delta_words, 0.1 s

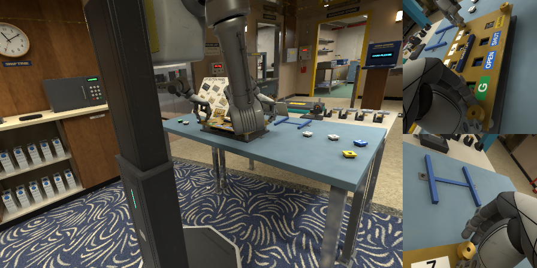R 299 282 944, 0 100 0, 100 0 4, 32, tips 15 27 134, 26 74 135, 7 75 135, -11 43 71. L -17 280 1057, 1 100 0, -99 1 15, 14, tips 16 -36 134, 25 -69 136, 7 -64 135, -11 -47 60. Base. Camera 1196, -3 33 94, 100 9 0

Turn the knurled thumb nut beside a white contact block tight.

R right 0 ccw 1 open 1t500500500i500500500m500500500r500500500 L left 1 down 1 tipaway 0 close 14t500471488i497521492m499511495r500500500 B500500500
